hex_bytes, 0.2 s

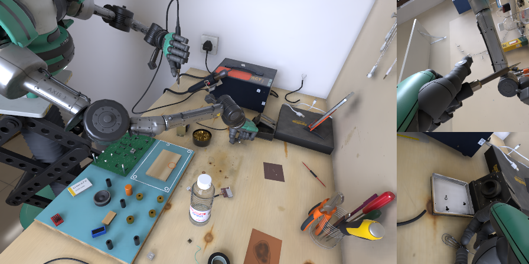R 187 562 631, 1 100 -1, 78 0 63, 0, tips 18 35 106, 19 56 108, 6 44 67, -10 40 59, -21 40 54. L 13 293 697, 93 16 -31, 26 28 92, 0, tips 66 -95 79, 22 -46 76, 5 -43 70, -12 -40 63, -29 -44 58. Base. Camera 558, 5 64 77, 100 -7 0

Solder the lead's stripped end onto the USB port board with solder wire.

800800800800800800FFF8008008008008008008018017E280180B7F17FB80C7EA800800800800800800FFF800800800800800800800800800800800800800800800800800800
